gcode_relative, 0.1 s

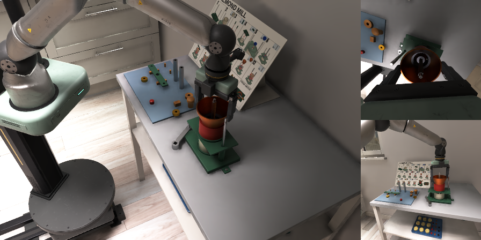R 668 66 185, 0 0 -100, 93 -36 0, 103. Camera 821 -591 806, -26 66 -71, 93 36 -1

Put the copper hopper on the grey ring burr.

G91 G1 X0.1 Y0.0 Z-1.5 A0.0 B0.0 C0.0 S92.7
